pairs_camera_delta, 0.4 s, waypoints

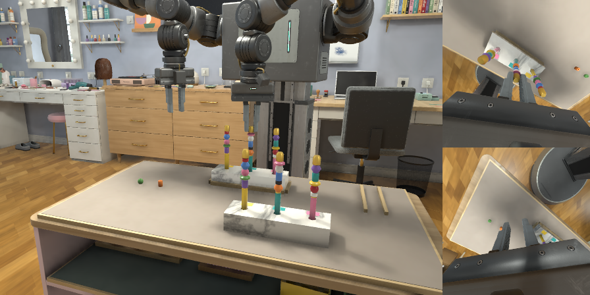R -140 -122 1018, 0 96 27, 85 -14 51, 26. L 82 -57 909, 0 97 25, -100 0 -1, 14. Base. Camera 355, 0 -97 -25

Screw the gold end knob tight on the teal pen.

R: position x=+0 y=+0 z=+0 rotation rx=+0.0 ry=+0.0 rz=-0.1 | L: position x=+0 y=+0 z=+0 rotation rx=-0.1 ry=+52.0 rz=+13.5 grip=-4 | base forward=+0 left=+0 turn_left=+0.0
